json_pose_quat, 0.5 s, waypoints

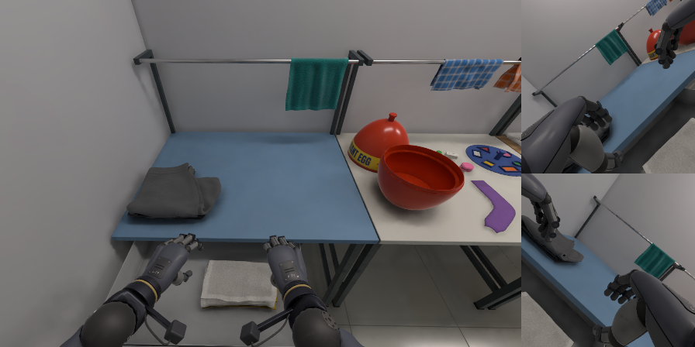R 403 -28 927, 48 12 -87, 85 21 49, 50, tips 15 14 124, 21 79 125, 4 79 125, -12 80 122, -27 82 110. L 409 172 926, 47 -15 -87, -83 27 -49, 50, tips 15 -15 124, 21 -79 125, 4 -79 125, -13 -80 122, -28 -82 110. Base. Head 0 42. Camera 134 0 1473, 74 0 -67, 0 -100 0
{"right": {"position": [0.403, -0.028, 0.927], "rotation": [0.158, 0.597, 0.761, 0.200], "gripper": 0.050, "thumb": [0.015, 0.014, 0.124], "index": [0.021, 0.079, 0.125], "middle": [0.004, 0.079, 0.125], "ring": [-0.012, 0.080, 0.122], "little": [-0.027, 0.082, 0.110]}, "left": {"position": [0.409, 0.172, 0.926], "rotation": [0.150, -0.567, 0.783, -0.207], "gripper": 0.050, "thumb": [0.015, -0.015, 0.124], "index": [0.021, -0.079, 0.125], "middle": [0.004, -0.079, 0.125], "ring": [-0.013, -0.080, 0.122], "little": [-0.028, -0.082, 0.110]}, "base": [0.000, 0.000, 0.000], "head": [0.000, 0.734]}

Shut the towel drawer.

{"right": {"position": [0.403, -0.028, 0.928]}, "left": {"position": [0.339, 0.175, 0.889], "rotation": [0.130, -0.575, 0.788, -0.176], "gripper": 0.035, "thumb": [0.015, -0.023, 0.124], "index": [0.021, -0.072, 0.125], "middle": [0.004, -0.073, 0.125], "ring": [-0.013, -0.071, 0.122], "little": [-0.028, -0.076, 0.110]}}
